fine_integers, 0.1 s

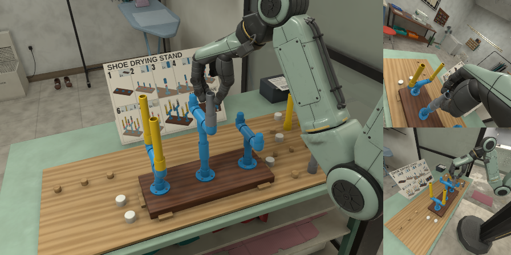R 497 98 339, 10 4 -99, 91 39 10, 14, tips 19 38 148, 32 72 150, 8 70 150, -14 52 67. Base. Camera -80 436 695, 75 -37 -55, -47 -88 -6
49681,9761,33927,16933,25734,1342,1364,1939,3844,14833,3241,7192,15013,751,7044,14957,-1353,5162,6721,0,0,0

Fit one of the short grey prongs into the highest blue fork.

49696,9764,34216,16934,25735,1349,1398,1939,3820,14828,3179,7283,15007,751,7134,14955,-1353,5230,6761,5,1,2
